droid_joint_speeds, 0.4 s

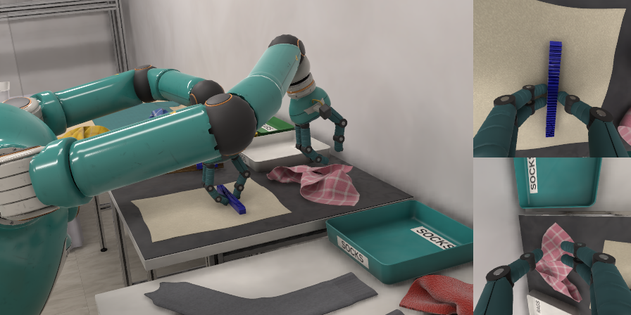R joints 126 52 -70 74 81 -87 -132, 692 -126 124, 38 1 -93, -93 -3 -38, 27, tips 0 -23 145, 12 21 147, -12 21 146. L joints 122 44 -76 100 90 -90 -98, 509 9 19, 13 1 -99, 99 -2 13, 14, tips 0 16 145, 12 -15 146, -12 -15 146. Torso joints 327. Base. Camera 114 -1171 498, 32 90 -30, 93 -36 -8

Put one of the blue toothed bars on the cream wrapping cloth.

[0.00, 0.00, 0.00, 0.00, 0.00, 0.00, 0.00, 0.79, 0.000, 0.000, 0.000, 0.000, 0.000, 0.000, 0.000, 0.000, 0.000, 0.04, 0.01, 0.03, -0.01, 0.04, -0.04, -0.01, 0.81, 0.000, 0.005, 0.001, 0.000, -0.006, 0.001, 0.000, -0.004, 0.001, 0.000, 0.000, 0.000, 0.000]
